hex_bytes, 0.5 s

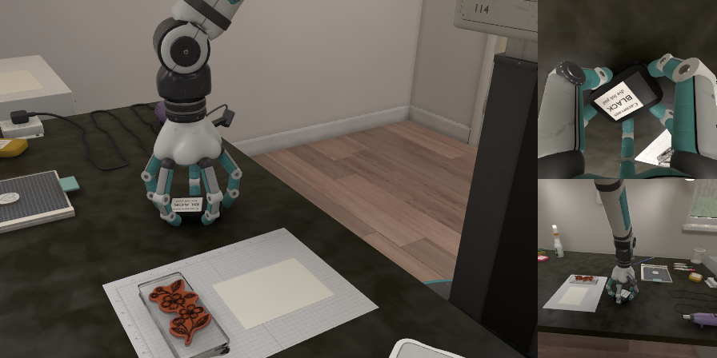R -119 408 731, 0 100 0, 5 0 -100, 68, tips 0 -44 146, 51 -17 146, 24 33 146, -23 34 146, -51 -16 146. Camera 428, 0 44 90, 100 0 0

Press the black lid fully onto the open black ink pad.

7FD8007E48008008008DC80072783692D7A383B8998E985B7668F685C6CF7A683D
